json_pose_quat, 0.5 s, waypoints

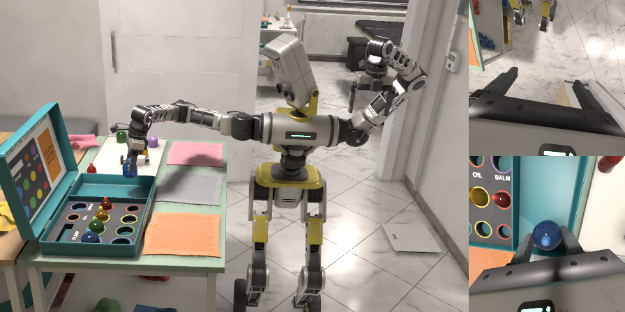R 173 -644 132, 8 -23 -97, -94 -34 0, 55. L 287 184 441, 0 0 -100, 0 100 0, 110. Base. Camera 1758 -276 955, -90 1 -43, -1 100 5
{"right": {"position": [0.173, -0.644, 0.132], "rotation": [0.072, 0.813, -0.569, 0.103], "gripper": 0.055}, "left": {"position": [0.287, 0.184, 0.441], "rotation": [0.001, 0.000, 1.000, -0.001], "gripper": 0.110}, "base": [0.000, 0.000, 0.000]}

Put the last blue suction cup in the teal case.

{"right": {"position": [0.366, -0.622, 0.131], "rotation": [0.040, 0.941, -0.312, 0.121], "gripper": 0.052}}
